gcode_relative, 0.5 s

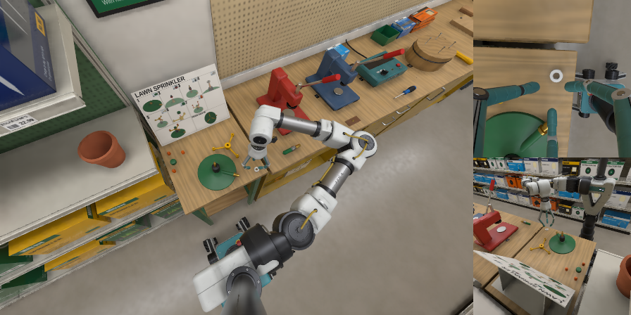R 357 -281 71, 0 0 -100, -88 48 0, 43, tips 0 -28 200, 24 14 200, -24 14 200. Camera 90 -40 909, 37 -20 -91, -48 -88 0

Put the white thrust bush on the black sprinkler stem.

G91 G1 X-2.5 Y-5.6 Z-15.0 A0.1 B-0.4 C4.6 S43.0
